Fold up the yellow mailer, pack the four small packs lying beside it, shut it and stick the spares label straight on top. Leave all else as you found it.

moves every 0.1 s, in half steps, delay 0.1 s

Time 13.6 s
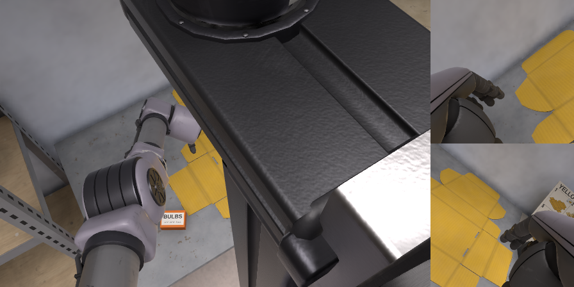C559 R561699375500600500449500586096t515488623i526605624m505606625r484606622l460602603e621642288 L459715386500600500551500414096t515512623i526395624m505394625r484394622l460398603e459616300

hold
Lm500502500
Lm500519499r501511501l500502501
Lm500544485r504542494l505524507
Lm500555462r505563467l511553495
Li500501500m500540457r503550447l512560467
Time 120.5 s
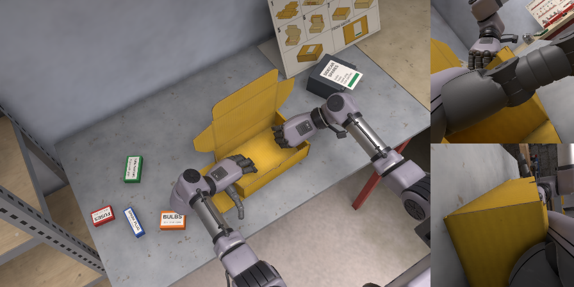C559 R528753402447576538431487429054t513464608i520534589m505531595r490529594l471551607e605708332 L499758371538587530432549445081t618507527i524409626m505411625r486416622l463408608e506703283

Lm500502500
Lm500503500
Lm500504501
hold
Lm500505502
Rt500503503i500500504m500502505r500503506
Rt500508507i500502506m500507510r499508509
Ri500504507m500508510r499508509
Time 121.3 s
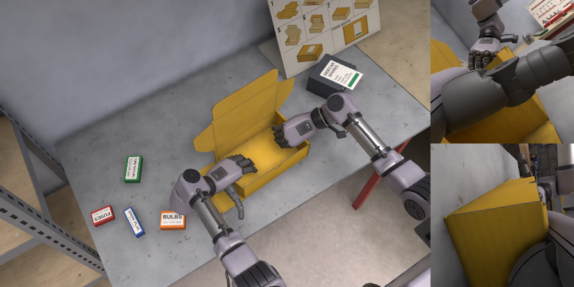C559 R528752402448576538430487429051t512466611i520534591m505531597r490530597l471551607e605708332 L499758371539587531433549445081t618507527i524409626m505412626r486416622l463408608e506703283

Rt500504503i500505507m500508509r499508508 Lm500503500
Rt499500500i500504506m500503505r500503505
Rt500501500i500500503m500500503 Lm500502499
Rt500503501i500496501m500499503r500500503 Lm500501499
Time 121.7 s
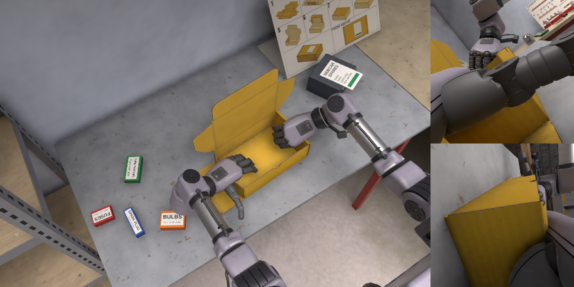C559 R529752402448576539430488430048t513477619i520539599m505540608r490539607l471551607e605708331 L499758371539587531433550445081t618507527i524409626m505413626r486416622l463408608e506703283

Lm500501499
Lm500501499
Rt500504502i500500503m500502504r500502503 Lm500501500
Rt500504502r500502504 Lm500501501
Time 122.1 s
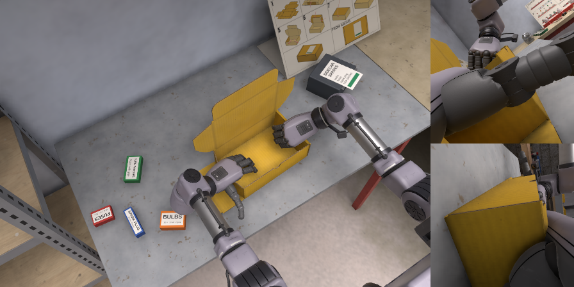C559 R529752402448576539430488430045t513478619i520536601m505539611r490539609l471551607e605708331 L499758371538587530432549445081t618507527i524409626m505412624r486416622l463408608e506703283

Rt500505502i500501504m500502504 Lm500501502
Rt501505502i500501504m500502504r500502503
Rt501505502i500502504 Lm500501503
Rt501505502i500502504
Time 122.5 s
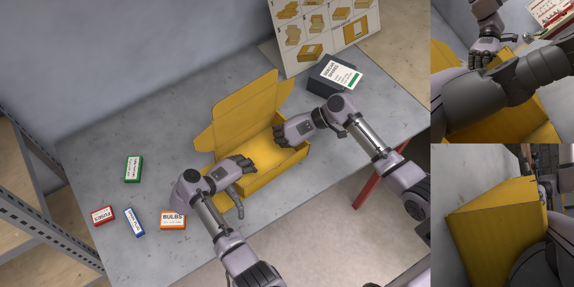C559 R529752402448576539430488430043t513482620i520538607m505542617r490542614l471551607e605708331 L499758371538587530432549445081t618507527i524409626m505412625r486416622l463408608e506703283

R509508495501498506500
R511498495504502517500 Lm500502500
R515492496505504521500 L514526490m500503499
R525494497504502517500i500502503 Lm500503497
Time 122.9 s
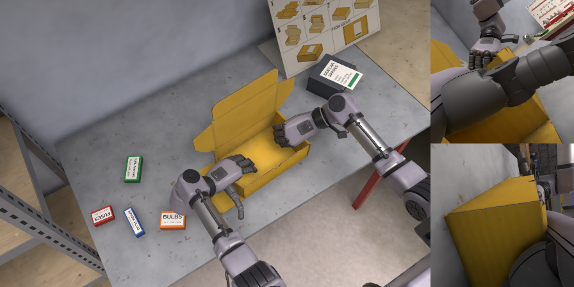C559 R529752403446574540429486430042t514484621i520541611m505543618r490542615l471551607e607708331 L499758371539587531433550445082t618507527i524409626m505411627r486416622l463408608e506703283

R526498500t500503501
R520502499i500501503 Lm500503497
Ri500499502 Lm500502499
Rm500499498 Lm500501501
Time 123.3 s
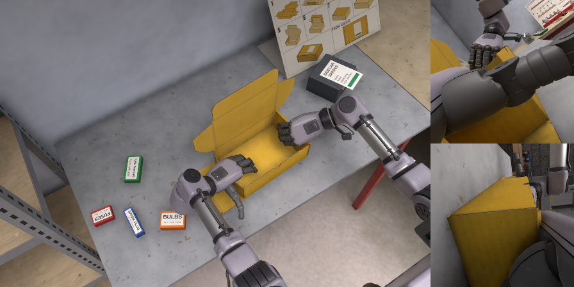C559 R531750403442570542429483431041t514488623i520544615m505543618r490542615l471551607e611709330 L499758371538587530432549445081t618507527i524409626m505413624r486416622l463408608e506703283

Ri500499502m500498498 Lm500500503
Rt499489496i499492494m500495495r500494495 Lm500501503
Rt500499500i499491493m500489491r501489492 Lm500501503
Rt501506501r501489491 Lm500501503
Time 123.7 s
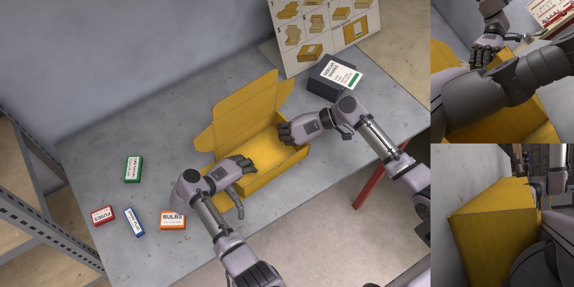C559 R531750403442570542429483431041t514486622i520542617m505542617r490541614l471551607e612709330 L499758371538587530432549445081t618507527i524409626m505413624r486416622l463408608e506703283

Rt503520504r501490491 Lm500500503
R512504498502498502500t504533504r501490491 Lm500498503
Rt504529503r501490491 Lm500501500
Rt503525500r501491491 Lm500504498
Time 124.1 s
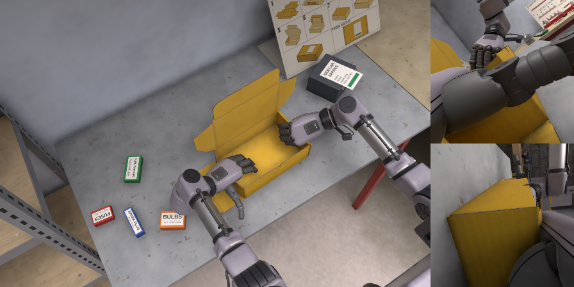C559 R532750402442570541430483431012t517509626i520536611m505535612r490535609l471551607e612709330 L499758371539587530432549445083t618507527i524409626m505409628r486416622l463408608e506703283

R508504501t503526498r501491490 Lm500503497
Rt504531495 Lm500503497
Rt504533494i500498498 Lm500505497
Rt505534494m500496496 Lm500505498
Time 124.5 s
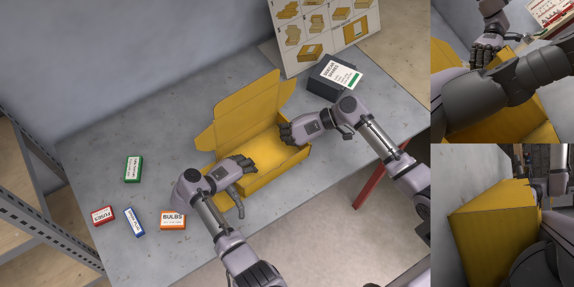C559 R532750403442570542430483431009t518513627i520537612m505536612r490536610l471551607e612709330 L499758371538588530432548445082t618507527i524409626m505411625r486416622l463408608e507703283

Lm500505500
Lm500503503
R505506497 Lm500504503
R505510497 Lm500505503
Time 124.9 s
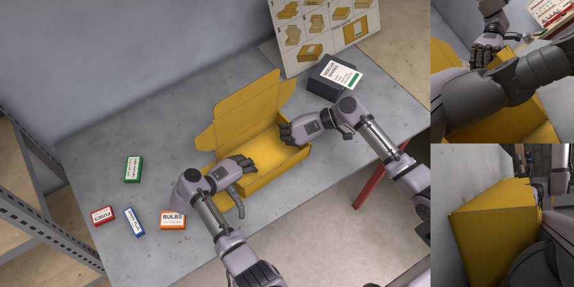C559 R532750403443570543429484431008t518514627i520538612m505537613r490536610l471551607e612709330 L499758371539587530432549445080t618507527i524409626m505414624r486416622l463408608e506703283

R505514495 Lm500504503
R505518495 Lm500502503
R505522493 L510526489m500499503
R505526493 Lm500496502
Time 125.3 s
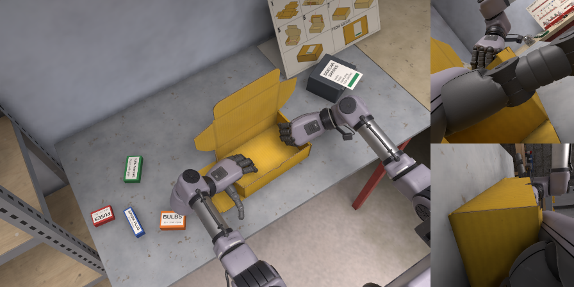C559 R532750403443570543429485431008t518514627i520538612m505537612r490536610l471551607e611709330 L499758371540586531433550446080t618507527i524409626m505415625r486416622l463408608e506703283

R505530491 L512526489m500494502
R505536491 L512524489m500495499
R506538489 Lm500497497
Lm500500497
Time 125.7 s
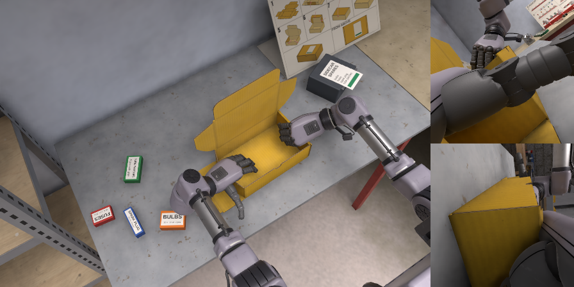C559 R532750403444571543429485431008t517515627i520538612m505537612r490536609l471551607e611709329 L499758371539587530432549445083t618507527i524409626m505408627r486416622l463408608e506703283

Lm500503499
hold
Lm500503501
hold
R505502495500500500500
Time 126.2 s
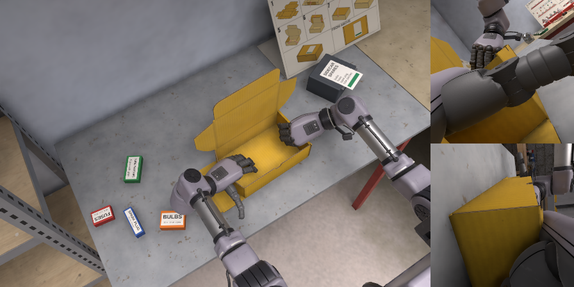C559 R532750403445571543429486432008t517515627i520538612m505537612r490536609l471551607e611709329 L499758371538587530432549445082t618507527i524409626m505411625r486416622l463408608e507703283

Lm500502501
R503504494 Lm500503500
Lm500504500
Lm500505500
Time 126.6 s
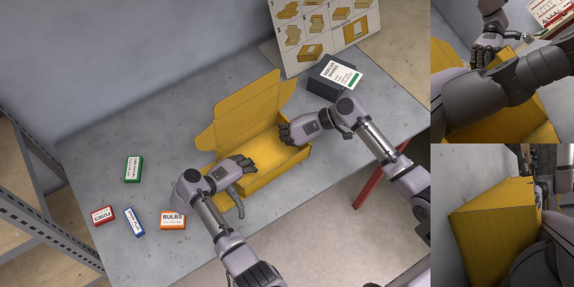C559 R532750403446572544428488432007t518515627i520538612m505537612r490536609l471551607e610710329 L499758371539587530433549445082t618507527i524409626m505411625r486416622l463408608e506703283

R503508494
R503522490494498511500
R502536486492496517500 L510524489m500505500
R504540486t504525498 L510526489
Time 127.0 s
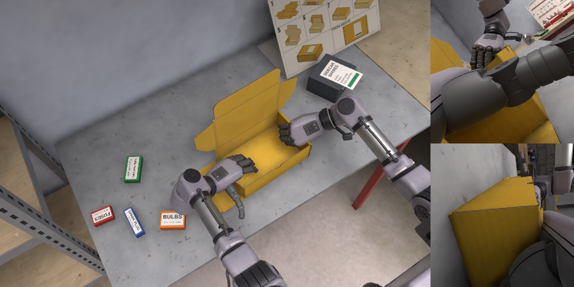C559 R532750403444571543428486432008t518514627i520537612m505537612r490536609l471551607e610709329 L499758371539587530433549445081t618507527i524409626m505412625r486416622l463408608e506703283

R504540486t505529496
R504538486497494510500t506534494 L510526487
Lm500503500
R504538486t506535493r501492493 L510524487
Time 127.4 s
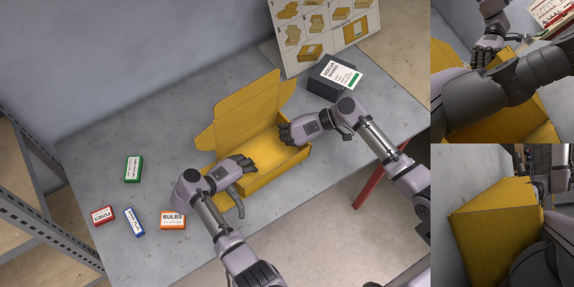C559 R532751403444571542428484432008t517513627i520537611m505536611r490536608l471551607e611709329 L499758371539587531432549445081t618507527i524409626m505412625r486416622l463408608e506703283

Lm500502500
Rt503516497
Rt500487497 Lm500501500
Rt499481497
Rt499482497
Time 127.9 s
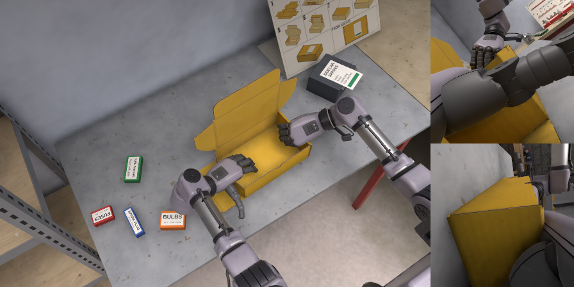C559 R531751402444572541429483432013t517507625i520535610m505534610r490534607l471551607e611709329 L499758371539587530432549445081t618507527i524409626m505412625r486416622l463408608e506703283

Rt499490498i500499499r500494495
Rt500498499m500498498r500494494 Lm500502501
Rt500502501m500497497r500494494 Lm500503501
Rt500502501m500496496r500493494
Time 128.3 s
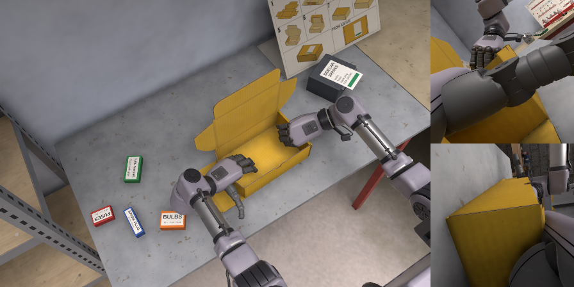C559 R531751402444573539429482432024t516495623i520534609m505533609r490532605l471551607e610709330 L499758371538587530432549445081t618507527i524409626m505411625r486416622l463408608e507703283

Lm500504501
hold
Lm500504500
hold
Lm500504499
hold
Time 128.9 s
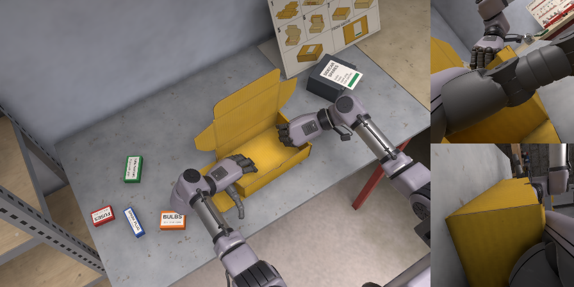C559 R531751402443573539429482432022t516496624i520534609m505532608r490531605l471551607e610709330 L499758371539587530432549445081t618507527i524409626m505412625r486416622l463408608e506703283

R513536492508498513500 Lm500504499
R513538492510498514500
R513542492510498514500
R511544491510498514500
Lm500503501
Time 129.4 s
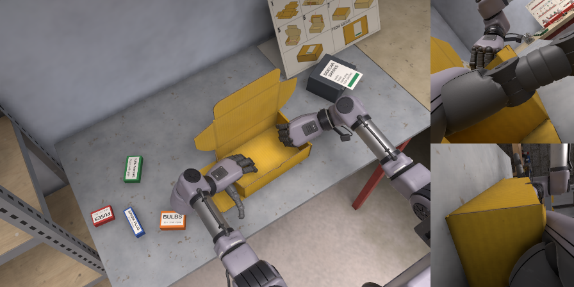C559 R530751402443571541429483432022t516496624i520534609m505532608r490531605l471551607e610709330 L499758371538587530432549445081t618507527i524409626m505412625r486416622l463408608e507703283

R511544491510496515500r500493493
Lm500503502
hold
Lm500502501
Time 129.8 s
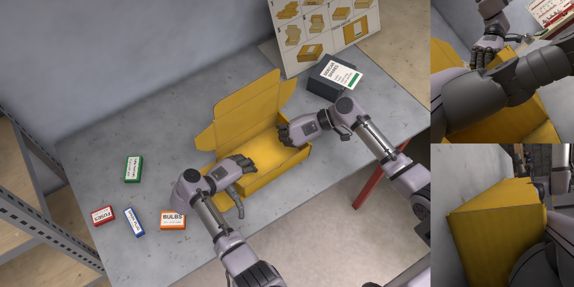C559 R530751402443571542429484431022t516496624i520534609m505532608r490531605l471551607e610709330 L499758371539587531433549445081t618507527i524409626m505412626r486416622l463408608e506703283

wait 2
R512536489 Lm500501500
R510526489 Lm500501499
R508516489
R508508489
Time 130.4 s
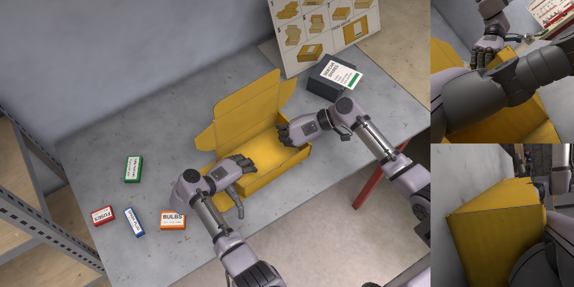C559 R530751402444572541429483431022t516496624i520534609m505531608r490531605l471551607e610709330 L499758371539587530433549445081t618507527i524409626m505412625r486416622l463408608e506703283

R509508491 Lm500501500
R509510491
Rr500494493 Lm500501501
hold
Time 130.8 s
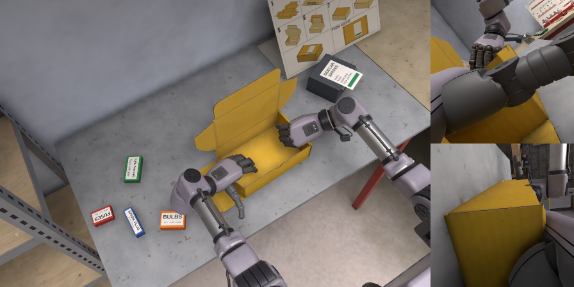C559 R530750402440569541431482430021t516496624i520534609m505530606r490529604l471551607e611709330 L499758371538587530432549445081t618507527i524409626m505412625r486416622l463408608e507703283

Rr500494493 Lm500502502
R511512493m500497497 L512520489
R509512493m500496495r500493493 L512518489
R509510495 L512514489
L512512489m500502500
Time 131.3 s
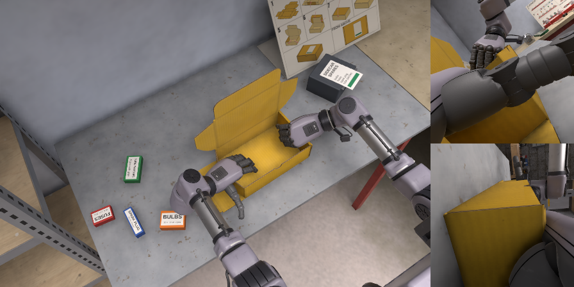C559 R530750402439568541431481430021t516496624i520534609m505529605r491528603l471551607e611709330 L499758371539587530433549445081t618507527i524409626m505412626r486416622l463408608e506703283

R509508495 Lm500502498
Rr500493493 Lm500502497
Rr500493492 Lm500501497
Lm500499499
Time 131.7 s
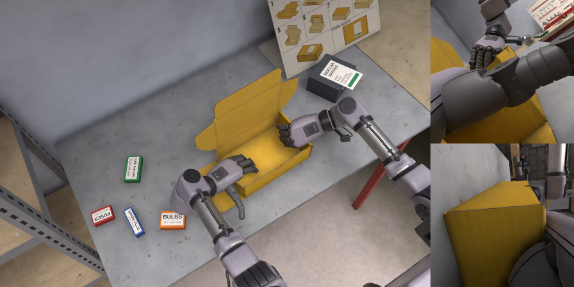C559 R530750401439568541432481430020t516496624i520534609m505528604r491527603l471551607e611709330 L500758370540587529433549445080t618507527i524409626m505414624r486416622l463408608e506703283

L507510493m500498501
L507508493
L507506495
Lm500500501
hold
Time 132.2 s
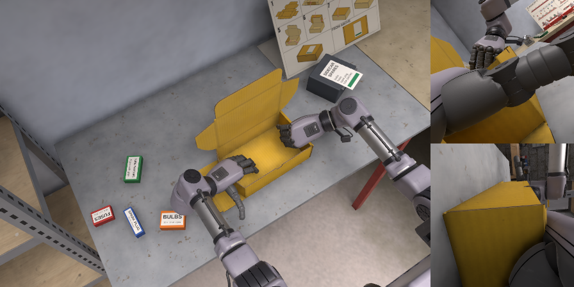C559 R530750401439567542432481430020t516496624i520534609m505528603r491526602l471551607e612709330 L500758370540587529433550445081t618507527i524409626m505412625r486416622l463408608e506703283

hold
R505510497 L516508502
R505512497 L527508510
R503512496 L534510515
R503514496 L532506514
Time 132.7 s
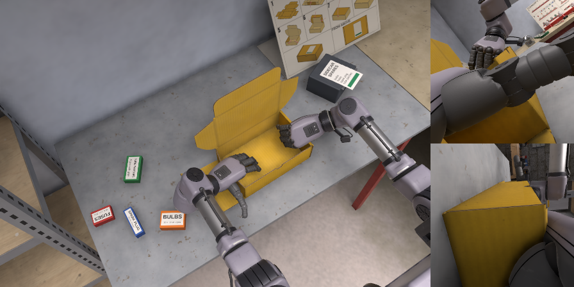C559 R530750401439568542432481430020t516496624i520534609m505527603r491526601l471551607e611709330 L503758372540587530433550445081t618507527i524409626m505412625r486416622l463408608e509703284

Rr500494493 L523482507
Rt499497499 L510452499
Rt499494499m500499499r500495493 L489426492t500500499
Rt499493498m500499499r500495493 L466416485502502500500t500499498
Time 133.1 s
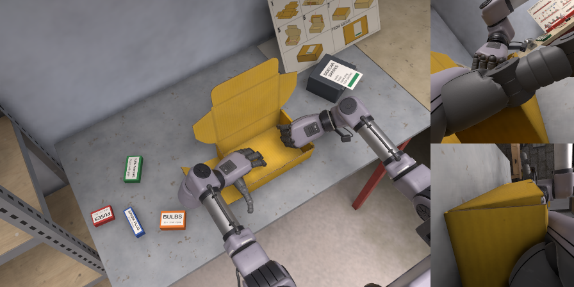C559 R531750402439568541431482430023t515492623i520534609m505526601r491523598l471551607e611709330 L505749373541586530433551445082t618507527i524409626m505412625r486416622l463408608e511704282

Rt500499499r500496494 L448414479502504502500t500500499
L448416479502504500500
R501512494r500496494 L466446485502504500500
Rr500495493
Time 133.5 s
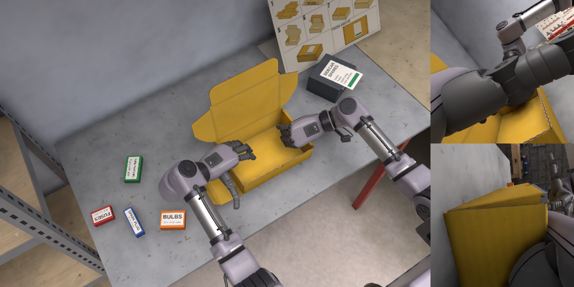C559 R530750401439568542431482430024t515490622i520534609m505525601r491522597l471551607e611709330 L495733370540586531431551448081t618507526i524409626m505412625r486416622l463408608e504704279

hold
Rr500495493
Rr500495493
hold
L501502496
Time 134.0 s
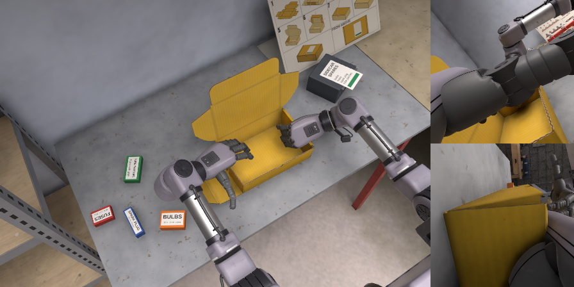C559 R530750401439568542431482430025t515490622i520534609m505525601r491521596l471551607e611709330 L495733370540586531431551448081t618507527i524409626m505412625r486416622l463408608e504704279

L501502494
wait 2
L500502498
hold
R499514494
R499518492
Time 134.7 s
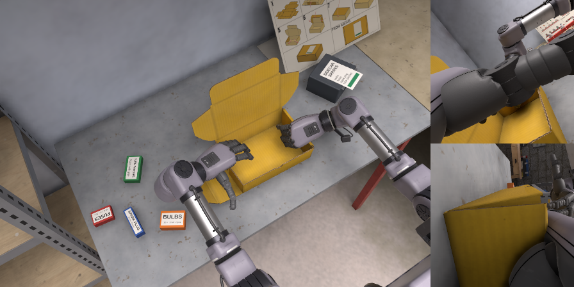C559 R530750401439568542431482430025t515490622i520534609m505525601r491520596l471551607e611709330 L495733369540586531431551448081t618507527i524409626m505412625r486416622l463408608e504704279

R499522492
R499526490
R499530490
R498534488
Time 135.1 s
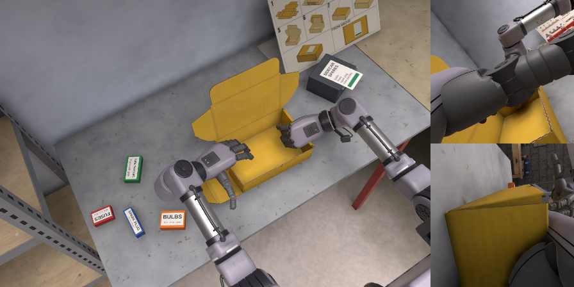C559 R530751401440568542431482430025t515490622i520534609m505525601r491520596l471551607e611709329 L495733370540586531431551448081t618507527i524409626m505412625r486416622l463408608e504704279

R498534488r500495493
R498534488r500495492
hold
Rr500494492
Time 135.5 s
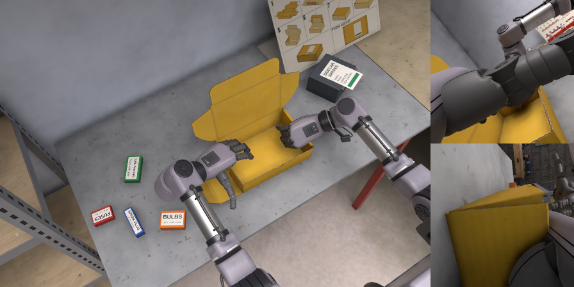C559 R530751401441570541431483430025t515490622i520534609m505525601r491520595l471551607e610709329 L496733370540586531431551448081t618507527i524409626m505412625r486416622l463408608e504704279

hold
hold
L511534508498506500500
L523566521496514499500
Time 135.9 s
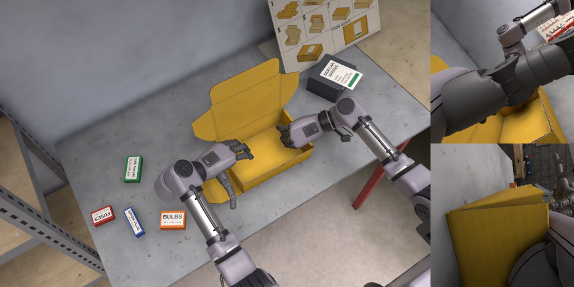C559 R530751401441570541431483430025t515490622i520534609m505525601r491520595l471551607e610709330 L496736370541586530430551449081t618507527i524409626m505412625r486416622l463408608e504703281

L530580528496518499500
L527576526498518500500
L520570517498512500500
L513556508498506502500
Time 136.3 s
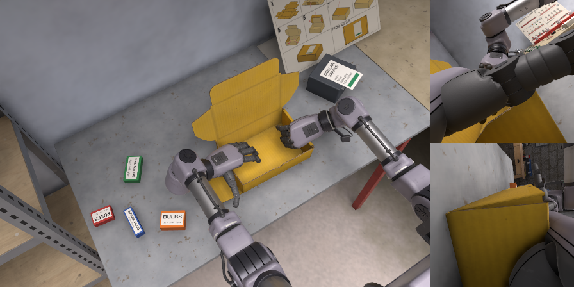C559 R530751401441570541431483430025t515490622i520534609m505525601r491520595l471551607e610709329 L502751377545586524425551457081t618507527i524409626m505412625r486416622l463408608e502695295

L506542499498502502500
L506530497
L505524497
L505524495
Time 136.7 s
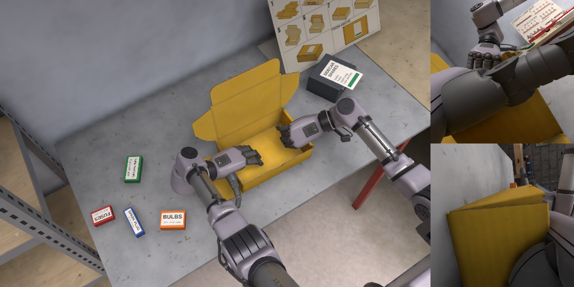C559 R530751401441570541431483430025t515490622i520534609m505525601r491520595l471551607e610709329 L503757378544587524424550458081t618507527i524409626m505412625r486416622l463408608e501691299

hold
Lt500501501
L510516485
Lt499501502
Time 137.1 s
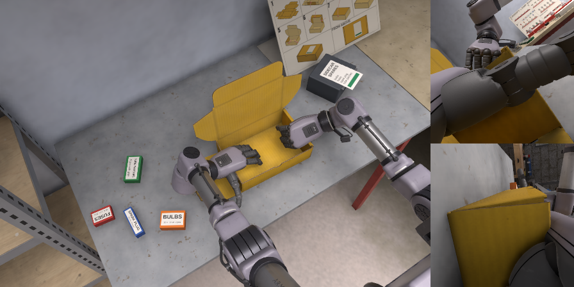C559 R530751401441570541431483430025t515490622i520534609m505525601r491520595l471551607e610709329 L502758379540588526423548458081t618507528i524409626m505412625r486416622l463408608e502692298

Lt499501501
hold
L511516481t500500499
L511518479t500499497
L511520479t500499496
